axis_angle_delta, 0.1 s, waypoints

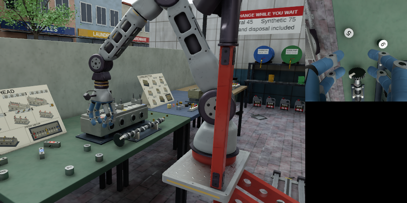R 745 115 153, 0 2 -100, 100 -1 0, 43, tips 18 -30 147, 18 30 147, -18 30 147, -18 -30 146. Base. Camera 63 796 441, 52 -83 -20, -85 -53 2

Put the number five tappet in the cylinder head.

position: -2.1 2.9 -8.6; rotation: -0.26 0.96 0.08 0.2; gripper: 4.3; thumb: 0.0 0.0 0.0; index: 0.0 0.0 0.0; middle: 0.0 0.1 0.0; ring: 0.0 0.0 0.0
base: 0.0 0.1 0.0
